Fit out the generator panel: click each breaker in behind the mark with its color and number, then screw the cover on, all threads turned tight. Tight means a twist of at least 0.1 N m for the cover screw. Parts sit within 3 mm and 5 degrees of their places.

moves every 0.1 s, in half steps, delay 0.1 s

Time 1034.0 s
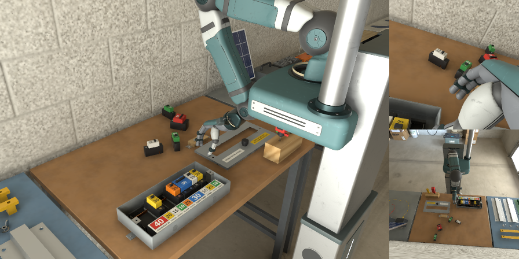C530 R511662497468593482451500587056t515511624i521582625m504582625e512536506

R555468594501536498500
R543476571502526501500
R525488541502516501500
hold
hold
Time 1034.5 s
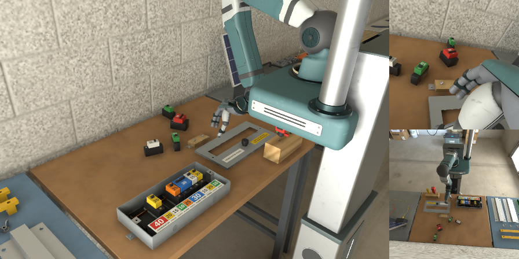C530 R524655519464593492479500598056t515511624i521582625m504582625e530526522

hold
hold
hold
R500508500e500508500
R500524500e500522500
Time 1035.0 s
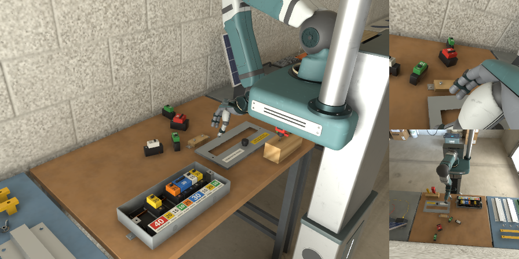C530 R524655519464593492479500598056t515511624i521582625m504582625e531526523

R500538500e500538500
R500548500e499550502
R500554500e497556503
R500548500e499548502
R500540500e500540500
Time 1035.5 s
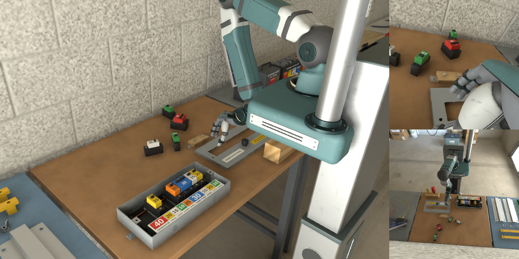C530 R524667519464593492479500598056t515511624i521582625m504582625e530537523

R500538500e500538500
R500536500e500536500
R500536500e500536500
R500530500e502530499
R500518500e503516497
